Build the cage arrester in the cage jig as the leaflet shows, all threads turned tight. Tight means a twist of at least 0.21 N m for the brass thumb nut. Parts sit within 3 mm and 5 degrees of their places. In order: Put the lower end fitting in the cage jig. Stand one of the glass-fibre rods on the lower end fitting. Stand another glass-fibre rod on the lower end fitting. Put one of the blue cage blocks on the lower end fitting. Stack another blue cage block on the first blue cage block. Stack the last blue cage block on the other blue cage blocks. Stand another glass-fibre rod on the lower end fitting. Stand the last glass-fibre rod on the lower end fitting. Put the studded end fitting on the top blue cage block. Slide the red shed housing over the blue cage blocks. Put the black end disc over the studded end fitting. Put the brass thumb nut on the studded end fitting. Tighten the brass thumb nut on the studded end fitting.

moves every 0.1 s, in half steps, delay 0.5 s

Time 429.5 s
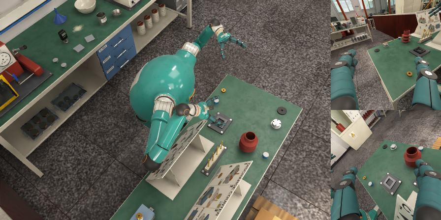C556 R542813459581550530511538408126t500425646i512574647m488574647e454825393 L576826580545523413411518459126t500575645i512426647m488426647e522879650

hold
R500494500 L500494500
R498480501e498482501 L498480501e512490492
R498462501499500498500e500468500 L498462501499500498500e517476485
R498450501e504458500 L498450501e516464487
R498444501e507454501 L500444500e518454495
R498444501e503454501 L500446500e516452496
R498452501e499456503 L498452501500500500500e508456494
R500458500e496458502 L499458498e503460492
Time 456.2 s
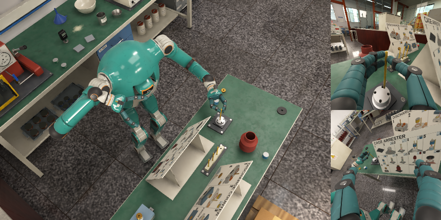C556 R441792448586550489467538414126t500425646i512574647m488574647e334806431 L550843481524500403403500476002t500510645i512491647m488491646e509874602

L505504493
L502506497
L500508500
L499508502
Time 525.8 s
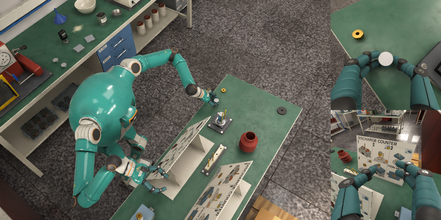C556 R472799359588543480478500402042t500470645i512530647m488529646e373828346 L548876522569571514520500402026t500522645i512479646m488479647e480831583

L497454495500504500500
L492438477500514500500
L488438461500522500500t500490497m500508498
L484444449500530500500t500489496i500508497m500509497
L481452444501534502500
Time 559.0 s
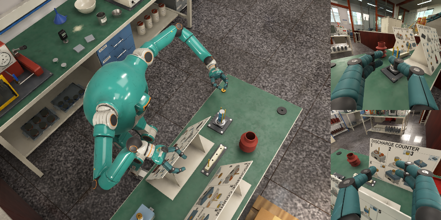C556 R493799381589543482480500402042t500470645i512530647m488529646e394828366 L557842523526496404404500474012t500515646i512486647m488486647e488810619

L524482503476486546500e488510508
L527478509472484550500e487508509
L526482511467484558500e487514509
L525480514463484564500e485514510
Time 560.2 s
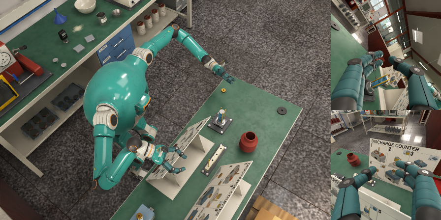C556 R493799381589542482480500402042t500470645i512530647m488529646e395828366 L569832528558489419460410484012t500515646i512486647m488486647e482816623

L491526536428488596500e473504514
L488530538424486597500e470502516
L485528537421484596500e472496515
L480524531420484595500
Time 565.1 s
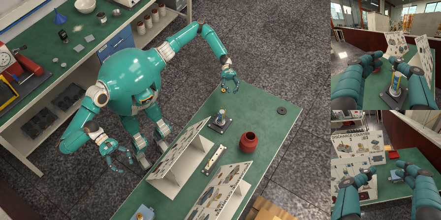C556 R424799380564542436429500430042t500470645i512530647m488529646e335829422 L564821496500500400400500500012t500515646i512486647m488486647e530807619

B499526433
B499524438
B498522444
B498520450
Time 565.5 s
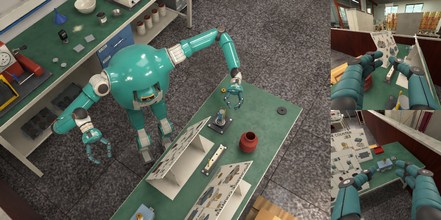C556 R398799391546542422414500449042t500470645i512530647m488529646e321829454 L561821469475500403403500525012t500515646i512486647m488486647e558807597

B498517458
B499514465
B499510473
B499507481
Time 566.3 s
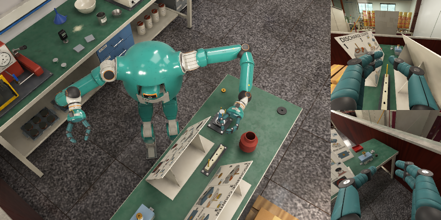C556 R367799416517542411402500481042t500470645i512530647m488529646e316828501 L548821435444500417417500556012t500515646i512486647m488486647e587807557

hold
hold
hold
hold
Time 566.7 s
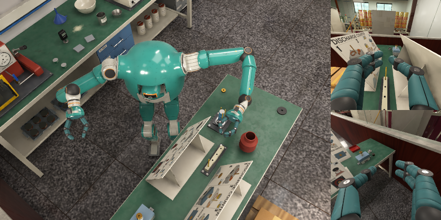C556 R364799419514542411401500485042t500470645i512530647m488529646e316828506 L545821431441500419419500559012t500515646i512486647m488486647e590807552

L491518489t500503500i500498500m500497500
L481536474t500505500i500496500m500496500
L473546457t500504500
L468552451
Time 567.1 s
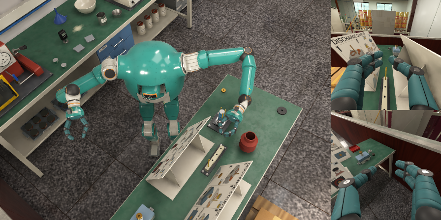C556 R364799419514542411401500485042t500470645i512530647m488529646e316828506 L545821432441500419419500559012t500515646i512486647m488486647e590807552

L476568465500502498500
L486584484
L493586495
L496576496502500500500
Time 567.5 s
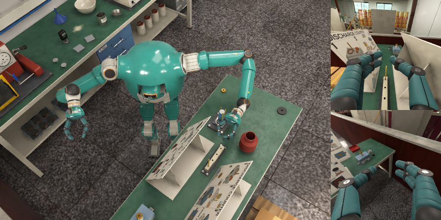C556 R364799419514543411401500485042t500470645i512530647m488529646e316828506 L542826428442500419419500558017t500518646i512484647m488483647e590810549

L493564493
L489550489
L488534485
L488520485
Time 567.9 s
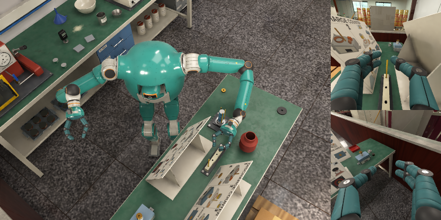C556 R364799419514543411401500485042t500470645i512530647m488529646e316828506 L538841421441499419419500559020t500519646i512482647m488482647e589822539

L493510491
hold
hold
hold
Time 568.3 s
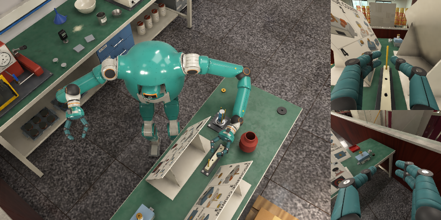C556 R364799419514543411401500485042t500470645i512530647m488529646e316828506 L536854418441500419419500559020t500519646i512482647m488482647e587831537

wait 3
L486496485
L475494473
L470496467500502500500
L472498469
L479498472
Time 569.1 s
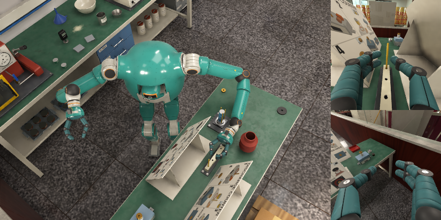C556 R364799419514542411401500485042t500470645i512530647m488529646e316828506 L535856417441500419419500559020t500519646i512482647m488482647e586834534

L486500480
L493500489
hold
hold
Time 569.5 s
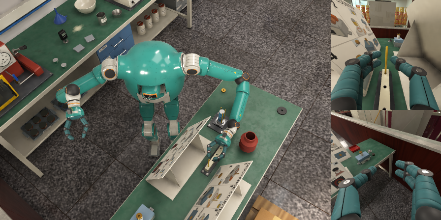C556 R364799419514543411401500485042t500470645i512530647m488529646e316828506 L531855412441500420420500559020t500519646i512482647m488482647e585836529

Lt500495500i500504500m500506500
Lt500494500i500505500
Li500505500m500506500
Lt500494500i500505500m500507499
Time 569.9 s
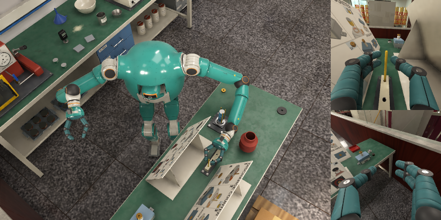C556 R364799419514543411401500485042t500470645i512530647m488529646e316828506 L527855408440500420420500560020t500519646i512482647m488482647e584837525

Lt500494500i500505500m500507500
Lt500494500i500505500
Lt500499500i500505500m500501500
Li500506500
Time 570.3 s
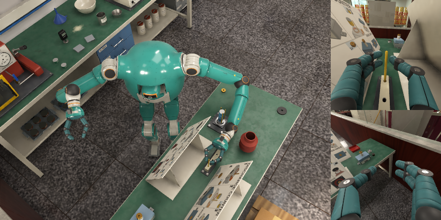C556 R364799419514542411401500485042t500470645i512530647m488529646e316828506 L527854408440500420420500560012t500515646i512485647m488486647e584837525

Lt500495498i500502499m500505498
Lt500492497i500502498m500507498
Lm500506498
hold
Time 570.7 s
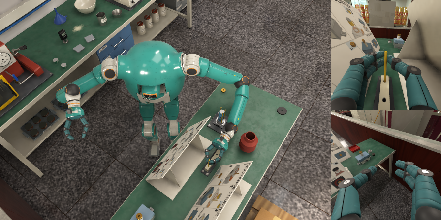C556 R364799419514542411401500485042t500470645i512530647m488529646e316828506 L527854408440500420420500560002t500510646i512490647m488491648e584837525

Li500503499
hold
hold
L500480500
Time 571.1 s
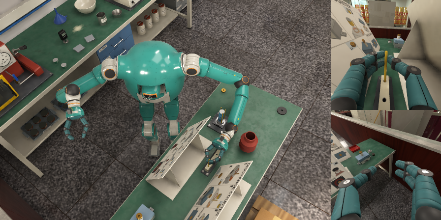C556 R364799419514543411401500485042t500470645i512530647m488529646e316828506 L527854408440500420420500560001t500509646i512491647m488492648e584837525

L500458500
L502446500498498500500
L506444499498496500500
L520436500498488500500
L534430498498478500500
L548430500498470500500
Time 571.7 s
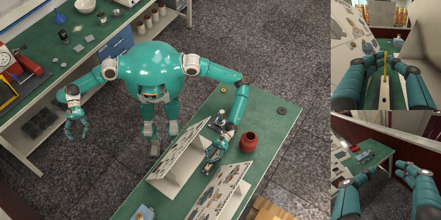C556 R364799419514543411401500485042t500470645i512530647m488529646e316828506 L527854408440500420420500560001t500509646i512490647m488492648e584836525

L563438501496468500500
L571464502496470500500
L573490502496472500500
L564504501498478500500
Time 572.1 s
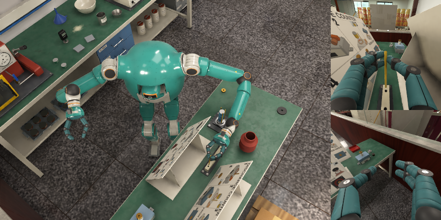C556 R364799419514542411401500485042t500470645i512530647m488529646e316828506 L529840408444499417417500556001t500509646i512490647m488492647e587830526

L552510500498482500500
L540510499498486500500
L530508501498488500500
L516504500
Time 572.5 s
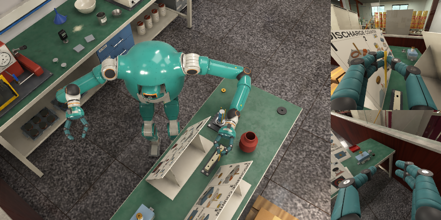C556 R364799419514542411401500485042t500470645i512530647m488529646e316828506 L542828408464498407407501536001t500509646i512490647m488492647e587831534

hold
hold
hold
hold
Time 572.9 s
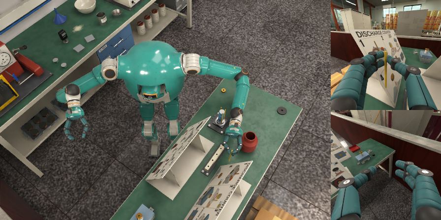C556 R364799419514543411401500485042t500470645i512530647m488529646e316828506 L555829408477496403403501523001t500509646i512490647m488492647e585837538

hold
B501498503
B502495508
B503491514
B504487520
B505484525
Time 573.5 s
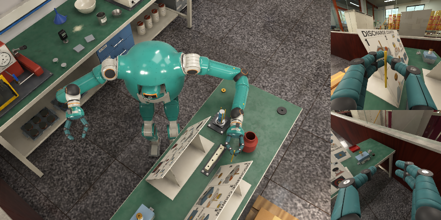C556 R364799419514542411401500485042t500470645i512530647m488529646e316828506 L557830408480496402402501520001t500509646i512490647m488492647e584839539

B506481530
B507478535
B508475539
B510472544
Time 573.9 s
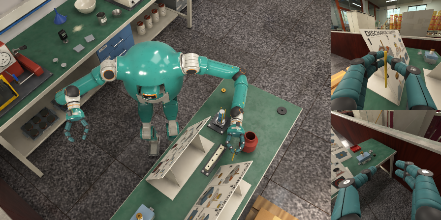C556 R365799416516543411402500482042t500470645i512530647m488529646e315828502 L559830410483496402401501517001t500509646i512490647m488492647e582839541

B511470548
B512468551
B512466554
B513465556
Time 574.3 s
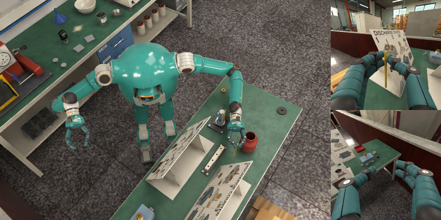C556 R370799406525543413404500472042t500470645i512530647m488529646e312828488 L563830419492496400400501508001t500509646i512490647m488492647e574839550

Li500504498 B513464558
B514462560
B514462561
B514462561
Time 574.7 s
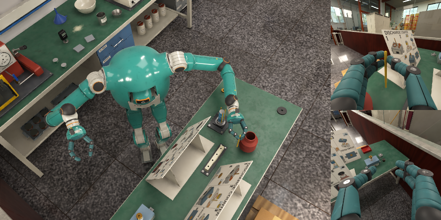C556 R379799390537543418409500458042t500470645i512530647m488529646e309828464 L567830432507496400400501493001t500509646i512490647m488492647e560839563

B514462561
B514462560
B513464558
B513465557
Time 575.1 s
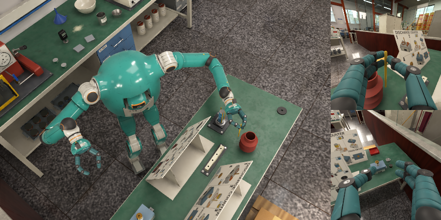C556 R392799374551543426418500443042t500470645i512530647m488529646e310828435 L570830448525496403403501475001t500509646i512491646m488492647e540839576

B512466554
B511468551
B511470547
B510472544
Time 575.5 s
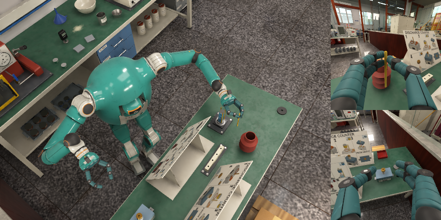C556 R409799359564543436430500429042t500470645i512530647m488529646e317828404 L570830465542496409409501458001t500509646i512490646m488492647e517839586

B509475540
B507478535
B506481531
B505484526
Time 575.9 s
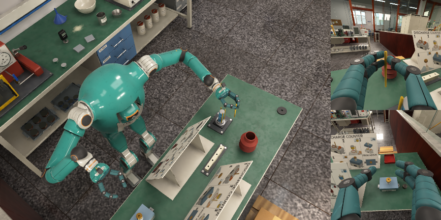C556 R425799350574543448442500418042t500470645i512530647m488529646e328828379 L568830480556496417417501444001t500509646i512490646m488492647e495839591

B504487520
B503491514
B502495509
hold
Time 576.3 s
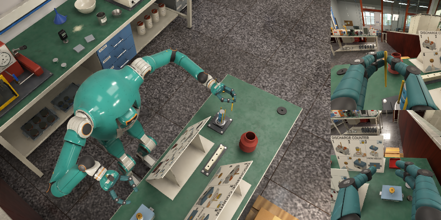C556 R438799344579543457452500412042t500470645i512530647m488529646e339828361 L565830491565496424424501435001t500509646i512490646m488492647e479839592

hold
hold
L500500500
hold
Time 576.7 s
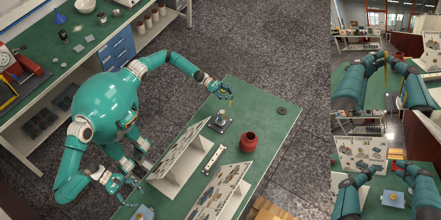C556 R445799342582543461457500410042t500470645i512530647m488529646e346828352 L563830495570496428428501430001t500509646i512490646m488492647e470839592

hold
L501500504500498500500
L507504523500492500500
L512508545499486498500
L511512559500478497500
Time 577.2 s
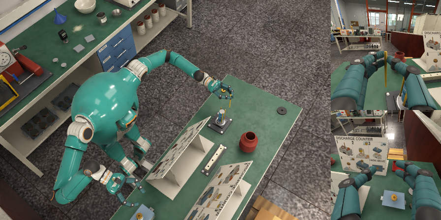C556 R445799343582542461457500410042t500470645i512530647m488529646e346828352 L563830496570496428428501430001t500509646i512490646m488492647e470839592

L501516557500472497500
L473520523499470496500
L443522486499470496500
L428516456500470497500e438620406
L425512438500472497500e443610385
